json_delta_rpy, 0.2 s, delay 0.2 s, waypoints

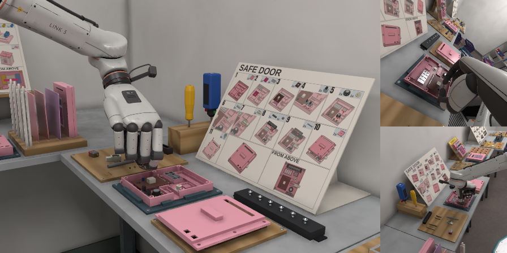R 361 -426 42, 1 1 -100, -84 -54 -1, 5, tips 24 47 155, 25 84 157, 9 62 97, -14 58 86, -31 57 79. Base. Camera -509 -517 362, 97 -2 -25, -2 -100 1

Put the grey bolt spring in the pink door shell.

{"arm": {"position": {"x": -30.4, "y": -37.4, "z": -4.7}, "rotation": {"roll": -0.6, "pitch": 0.3, "yaw": -0.1}, "grip": 0.01, "thumb": {"thumb_x": 0.1, "thumb_y": 2.0, "thumb_z": -0.6}, "index": {"index_x": 0.1, "index_y": -2.4, "index_z": -1.0}, "middle": {"middle_x": -0.1, "middle_y": 0.0, "middle_z": -0.1}, "ring": {"ring_x": -0.1, "ring_y": 0.2, "ring_z": -0.4}, "little": {"little_x": 0.4, "little_y": 0.0, "little_z": 0.1}}, "base": {"forward": 0.4, "left": 1.0, "turn_left": 0.0}}
